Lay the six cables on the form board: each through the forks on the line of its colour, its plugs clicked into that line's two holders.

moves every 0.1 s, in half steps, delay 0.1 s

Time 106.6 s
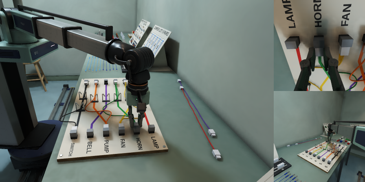C526 R501595378500600501401500483016e482537393

R499502504
R500502506
hold
hold
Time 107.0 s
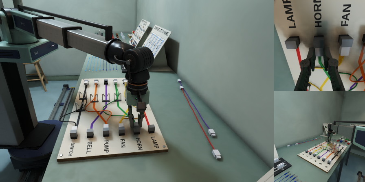C526 R501595378500600500401500483016e481536394

R499500502500500500512
hold
hold
hold
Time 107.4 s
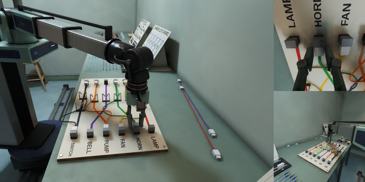C526 R500595378500600500401500483028e481536394

R501482504500502500500
R504450507
R519432530500504500500
R544438567500504500500
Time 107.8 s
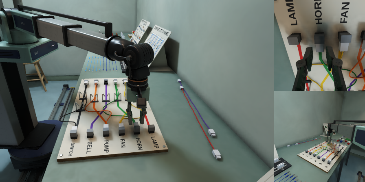C526 R501590379500600500401500484028e481534395

R567462604502506501500
R582482627501506502500
R586494634500506500500
R588500635500506500500
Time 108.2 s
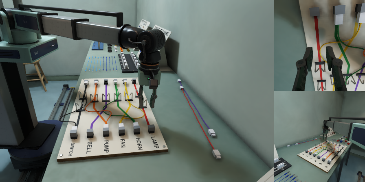C526 R514583399500600500401500487028e493526412

R588500633
R588500633502506499500
R586500634
R586500636500506500500
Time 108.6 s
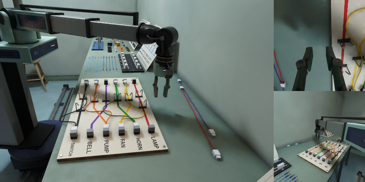C526 R527583418500600500400500490028e503526427

R586500636500506500500
R588500635500506500500
R588500635502506499500
R588502635502506499500
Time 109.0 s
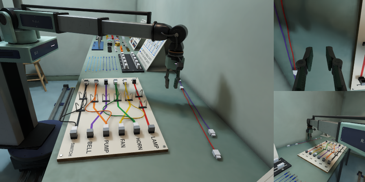C526 R542583441500600500400500494028e517526447

R585510632
R579522625500504500500
R567530606499504498500
R552532579
